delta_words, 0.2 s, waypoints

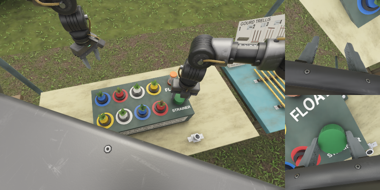R 180 589 312, 0 100 0, 99 0 -13, 53. L -233 488 451, 0 100 0, -57 0 -82, 53. Base. Camera 724, 0 87 49, 100 0 0

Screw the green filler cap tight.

R right 1 down 1 ccw 1 open 15 L right 0 B500500500
